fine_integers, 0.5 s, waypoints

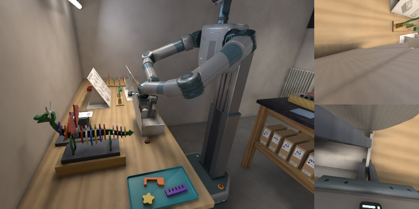R 515 -69 908, 15 0 -99, 0 -100 0, 10. L 581 -57 960, 0 -54 -84, 0 -84 54, 0. Base. Camera 787 982 1478, -28 -87 -40, -96 29 4
51517,-6915,90847,-31287,-14,-2302,973,58089,-5703,96023,25702,31,37,0,0,0,0

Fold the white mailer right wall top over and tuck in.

51337,-6818,89946,-31339,-81,-2219,702,58046,-5714,94636,24594,149,52,0,0,0,0
